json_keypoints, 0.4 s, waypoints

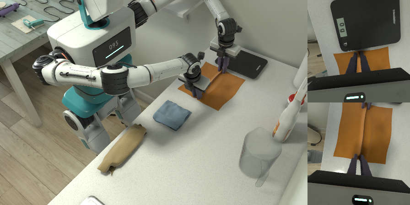R 440 190 927, -1 35 -94, 100 1 -1, 13. L 439 412 925, 0 13 -99, 100 0 0, 13. Base. Camera 864 -595 1837, -44 51 -74, 77 64 -3
{"right": {"points": [441.0, 147.9, 1039.5, 423.1, 189.4, 927.1, 456.5, 189.7, 926.9]}, "left": {"points": [438.9, 395.7, 1043.9, 455.1, 411.6, 924.9, 422.0, 411.6, 925.0]}, "base": [0.0, 0.0, 0.000]}

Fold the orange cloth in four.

{"right": {"points": [440.9, 147.8, 1036.8, 426.4, 188.6, 924.1, 452.9, 188.8, 923.9]}, "left": {"points": [439.9, 396.3, 1041.8, 451.8, 412.7, 922.8, 425.6, 412.6, 923.1]}, "base": [-0.1, -0.1, 0.000]}
